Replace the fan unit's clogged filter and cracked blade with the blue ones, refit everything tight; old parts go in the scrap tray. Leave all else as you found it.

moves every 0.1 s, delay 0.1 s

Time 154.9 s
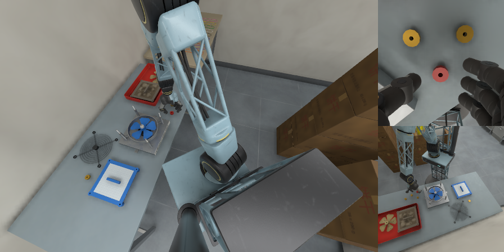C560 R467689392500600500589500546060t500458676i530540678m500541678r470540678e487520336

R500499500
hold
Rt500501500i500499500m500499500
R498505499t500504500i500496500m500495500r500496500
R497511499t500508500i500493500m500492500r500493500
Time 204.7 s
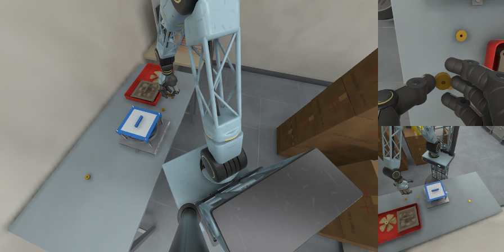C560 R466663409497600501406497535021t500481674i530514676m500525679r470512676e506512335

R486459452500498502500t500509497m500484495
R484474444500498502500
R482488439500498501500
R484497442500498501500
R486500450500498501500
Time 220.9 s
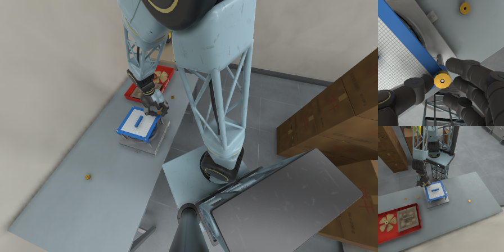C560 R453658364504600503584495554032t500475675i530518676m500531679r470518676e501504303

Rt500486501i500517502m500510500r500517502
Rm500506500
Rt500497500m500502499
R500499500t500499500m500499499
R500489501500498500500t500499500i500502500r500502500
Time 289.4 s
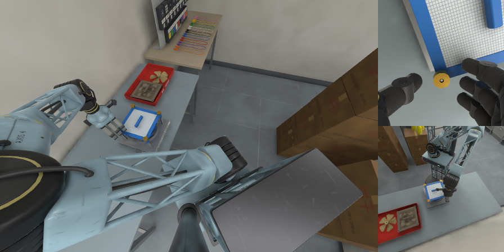C560 R395658335505600497579495439057t500459675i530538678m500539678r470538678e445543244

Re489521486
Re489522486
Re489523487
Re489523487
Re489524488
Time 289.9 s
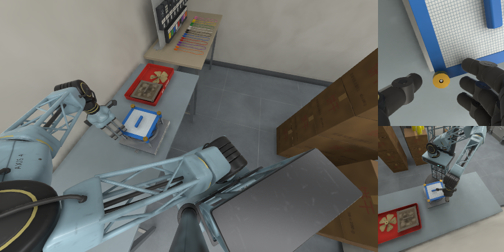C560 R395658335505600497579495439057t500459675i530538678m500539678r470538678e440554237

Re489525489
Re490526489
Re490526490
Re490526490
R500500501e489527492
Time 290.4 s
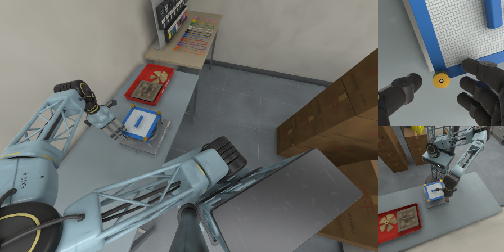C560 R395658335505600497579495439057t500459675i530538678m500539678r470538678e435566231

Re490527492
Re490528494
Re491527495
Re490529497
Re491530496
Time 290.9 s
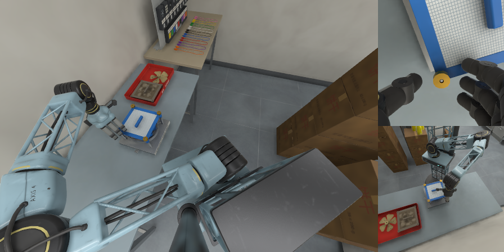C560 R395658335505600497579495439057t500459675i530538678m500539678r470538678e430580227

R501499501t500498500i500502500m500501500r500502500e492527497
R501489500t500495500i500506500m500505500r500506500e499504499
R501476500t500491500i500509500m500508500r500509500
R501463500500500501500t500489500i500511500m500511500r500511500
R502455500501500502500t500488500i500511500m500512500r500512500e509476500
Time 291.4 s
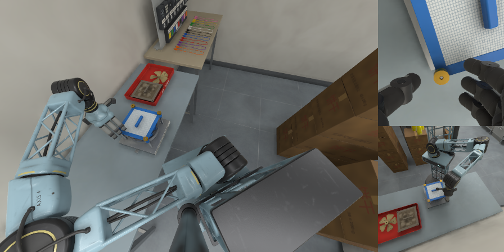C560 R395653335504600497579495439064t500455675i530543678m500543678r470543678e428587226

R505451498501500502500t500488500i500512500m500512500r500512500e511476497
R508451497501500502500t500487500i500512500m500512500r500512500e512477496
R512458495501500501500t500487500i500512500m500512500r500512500e513480494
R515466494501500501500t500487500i500512500m500512500r500512500e513483492
R518478493501500501500t500487500i500512500m500512500r500511500
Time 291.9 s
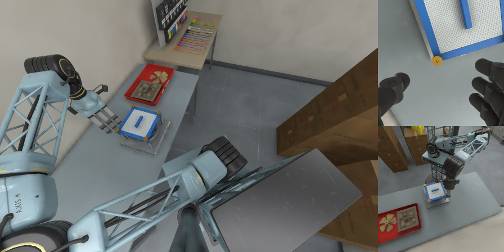C560 R398630334501600499579499439099t500438676i530560678m500560678r470561678e433575225

R517488494t500487500i500511500m500511500r500511500
R511496496t500487500i500511500m500511500r500511500
Rt500488500i500511500m500511500r500512500
R501500500t500491501i500511500m500511500r500512500
Rt500489500i500511500m500511499r500510500
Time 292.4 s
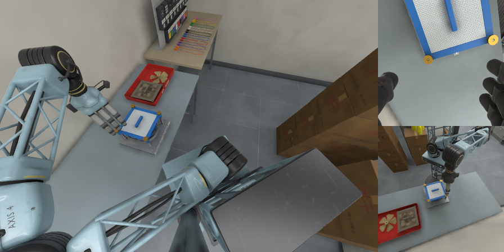C560 R404624331500600500579500439135t500420676i530578678m500578679r470578678e438571221

Rt500494501i500509500m500508499r500508500
Rt500493500i500505500m500505500
hold
Rt500497499
hold
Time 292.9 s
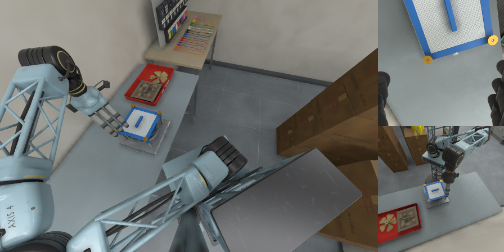C560 R404624331500600500579500439152t500408676i530591678m500591678r470591678e437571221

hold
hold
hold
hold
hold
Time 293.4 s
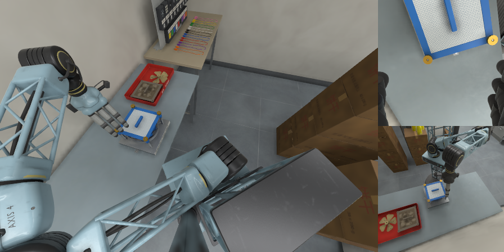C560 R404624331500600500579500439152t500407676i530591678m500591678r470591678e437571221

hold
hold
hold
hold
hold
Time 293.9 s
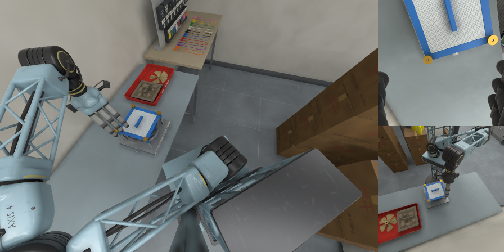C560 R404624331500600500579500439152t500407676i530591678m500591678r470591678e437571221

done
